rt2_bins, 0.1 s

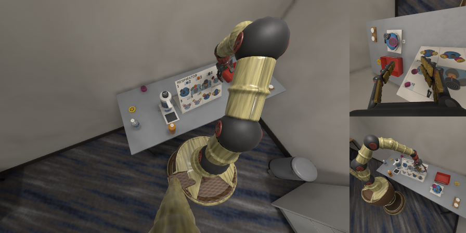R 574 -370 251, 6 -49 -87, -23 84 -49, 80. Base. Camera 36 173 935, 40 -10 -91, -25 -97 0

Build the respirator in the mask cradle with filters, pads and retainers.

0 132 150 139 132 130 135 101 128 128 128
